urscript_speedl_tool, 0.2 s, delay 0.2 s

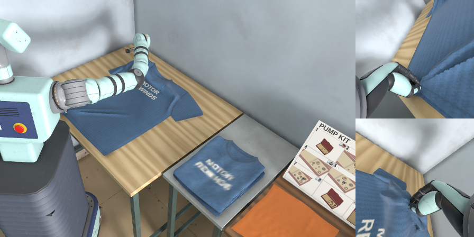R -178 1041 1551, 0 100 0, -23 1 97, 1, tips 12 35 103, 16 48 105, 2 49 104. L -529 1160 1233, 0 100 0, 27 0 -96, 0, tips 13 -36 102, 16 -48 104, 3 -46 103. Base. Camera 1174, 3 69 72, 100 -5 0

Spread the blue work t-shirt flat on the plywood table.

speedl(in_tool([-0.027, -0.038, -0.037, -0.09, -0.02, 0.08]), a=5) # right
rq_move(255) # right
set_thumb([0.000, 0.000, 0.000]) # right
set_index([0.000, 0.000, 0.000]) # right
set_middle([0.000, 0.000, 0.000]) # right
speedl(in_tool([0.005, -0.018, -0.057, 0.10, -0.01, 0.04]), a=5) # left
rq_move(255) # left
set_thumb([0.000, 0.000, 0.000]) # left
set_index([0.000, 0.000, 0.000]) # left
set_middle([0.000, 0.000, 0.000]) # left
set_base([0.000, 0.000, 0.00])
